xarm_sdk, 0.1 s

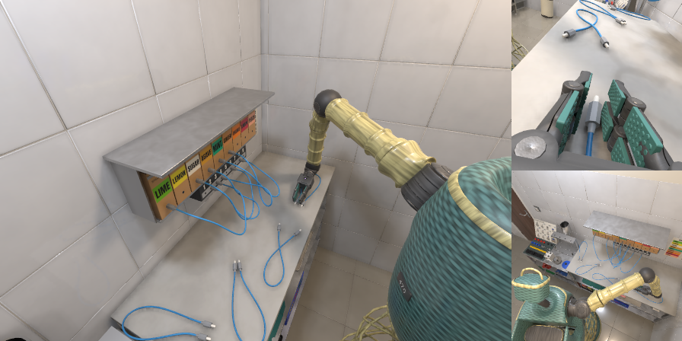R 395 -694 33, 39 84 -38, 91 -42 0, 24. Base. Camera 501 318 919, 10 -81 -57, -99 -10 -2
arm.set_servo_cartesian([394.8, -694.3, 32.7, -179.2, -67.8, 64.3])
arm.set_gripper_position(185)
base.move(0.0, 0.0, 0.0)

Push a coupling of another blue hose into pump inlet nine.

arm.set_servo_cartesian([393.8, -696.7, 34.8, -179.3, -67.8, 64.3])
base.move(0.0, -0.1, 0.0)
